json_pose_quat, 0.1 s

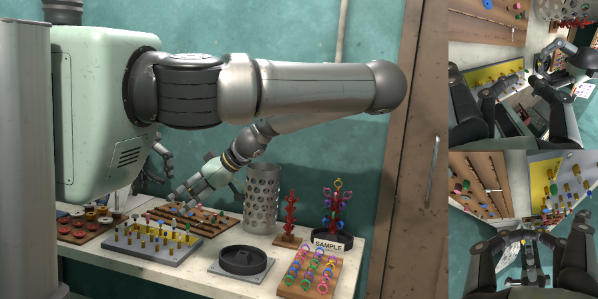R 453 -62 120, 5 68 -73, -100 8 1, 0, tips 0 -8 128, 23 91 139, 0 4 130, -23 92 138. L 451 26 163, 0 -64 -76, -8 -76 64, 15, tips 0 17 145, 23 -103 129, 0 -16 146, -23 -102 130. Base. Camera -531 -540 500, 91 36 -22, 38 -92 5
{"right": {"position": [0.453, -0.062, 0.120], "rotation": [0.266, -0.632, 0.684, 0.250], "gripper": 0.000, "thumb": [0.000, -0.008, 0.128], "index": [0.023, 0.091, 0.139], "middle": [0.000, 0.004, 0.130], "ring": [-0.023, 0.092, 0.138]}, "left": {"position": [0.451, 0.026, 0.163], "rotation": [0.342, 0.939, -0.036, 0.016], "gripper": 0.015, "thumb": [0.000, 0.017, 0.145], "index": [0.023, -0.103, 0.129], "middle": [0.000, -0.016, 0.146], "ring": [-0.023, -0.102, 0.130]}, "base": [0.000, 0.000, 0.000]}

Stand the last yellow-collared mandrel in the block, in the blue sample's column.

{"right": {"position": [0.450, -0.019, 0.124], "rotation": [0.268, -0.649, 0.660, 0.268], "thumb": [0.000, -0.006, 0.127], "index": [0.023, 0.093, 0.137], "middle": [0.000, 0.000, 0.127], "ring": [-0.023, 0.094, 0.136]}, "left": {"position": [0.450, 0.027, 0.164], "ring": [-0.023, -0.101, 0.130]}}
